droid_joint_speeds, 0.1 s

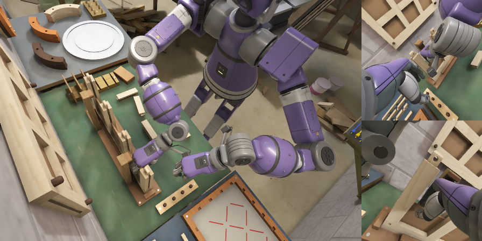R joints 98 1 -113 83 29 -82 116, 555 69 156, 30 -5 -95, 92 -24 30, 9, tips 15 29 124, 15 65 126, 7 42 72, -10 40 66. L joints 57 61 -38 120 66 -69 12, 454 203 253, 0 0 -100, -82 57 0, 45, tips 15 -17 125, 24 -77 126, 6 -77 125, -10 -40 66. Torso joints 497. Base. Camera 689 253 927, -45 -26 -85, -70 70 15

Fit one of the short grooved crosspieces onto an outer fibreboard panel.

[0.23, 0.04, -0.09, 0.66, -0.13, -0.56, 0.25, 0.91, 0.000, 0.000, 0.000, 0.000, 0.000, 0.000, 0.000, 0.000, 0.000, 0.000, 0.000, 0.000, 0.13, -0.39, -0.25, 0.13, -0.50, -0.39, 0.55, 0.53, 0.000, 0.000, 0.000, 0.000, 0.000, 0.000, 0.000, 0.000, 0.000, 0.000, 0.000, 0.000, -0.005, 0.000, 0.000, 0.00]
